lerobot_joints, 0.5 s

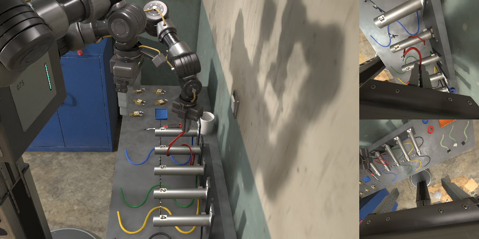R joints 140 7 -104 92 -82 50 172, 453 -64 621, 0 0 -100, 0 -100 0, 110. L joints 104 24 -120 88 -67 14 41, 577 233 294, 0 0 -100, 92 -38 -1, 4. Torso joints 925. Camera 677 -771 1133, -10 78 -62, 98 17 5
{"right_j1.pos": 140.4, "right_j2.pos": 7.3, "right_j3.pos": -104.2, "right_j4.pos": 92.1, "right_j5.pos": -81.9, "right_j6.pos": 49.6, "right_j7.pos": 172.1, "right_grip.pos": 100, "left_j1.pos": 104.1, "left_j2.pos": 24.1, "left_j3.pos": -119.9, "left_j4.pos": 88.1, "left_j5.pos": -66.7, "left_j6.pos": 13.7, "left_j7.pos": 40.9, "left_grip.pos": 4, "t1.pos": 924.5}

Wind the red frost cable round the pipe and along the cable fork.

{"right_j1.pos": 140.4, "right_j2.pos": 7.3, "right_j3.pos": -104.1, "right_j4.pos": 92.2, "right_j5.pos": -81.9, "right_j6.pos": 49.6, "right_j7.pos": 172.1, "right_grip.pos": 100, "left_j1.pos": 109.3, "left_j2.pos": 21.0, "left_j3.pos": -124.5, "left_j4.pos": 77.5, "left_j5.pos": -67.1, "left_j6.pos": 22.7, "left_j7.pos": 13.5, "left_grip.pos": 0, "t1.pos": 924.6}
